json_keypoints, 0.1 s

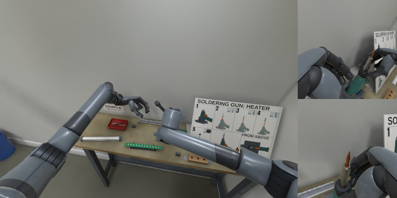R 642 -6 164, 32 34 -89, 72 -69 -1, 18, tips 11 29 122, 25 66 125, 6 61 124, -13 41 59. L 624 132 206, -40 -72 -57, -87 49 -1, 28, tips 17 -25 124, 25 -69 125, 6 -69 125, -13 -40 66. Base. Camera 132 15 709, 76 14 -63, 18 -98 0
{"right": {"points": [604.1, -46.5, 270.7, 628.3, 7.6, 164.6, 655.7, -18.7, 164.3], "thumb": [10.7, 29.1, 122.2], "index": [25.2, 65.6, 124.8], "middle": [5.6, 61.4, 123.6], "ring": [-13.3, 40.9, 58.6]}, "left": {"points": [672.3, 218.6, 274.5, 603.8, 144.2, 205.7, 645.2, 120.8, 206.2], "thumb": [16.7, -24.7, 123.6], "index": [25.5, -68.6, 124.7], "middle": [5.6, -68.9, 124.7], "ring": [-13.1, -40.1, 66.5]}, "base": [0.0, 0.0, 0.000]}

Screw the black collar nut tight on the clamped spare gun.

{"right": {"points": [596.6, -27.9, 271.7, 640.4, 7.9, 165.3, 650.7, -11.8, 165.2], "thumb": [23.7, 53.1, 114.2], "index": [24.2, 52.6, 119.8], "middle": [5.6, 54.4, 119.6], "ring": [-13.3, 41.5, 57.4]}, "left": {"points": [673.3, 219.8, 273.2, 604.7, 145.3, 204.6, 646.1, 122.0, 205.1], "thumb": [16.8, -24.6, 123.6], "middle": [5.6, -68.4, 124.6], "ring": [-13.3, -39.8, 66.0]}}
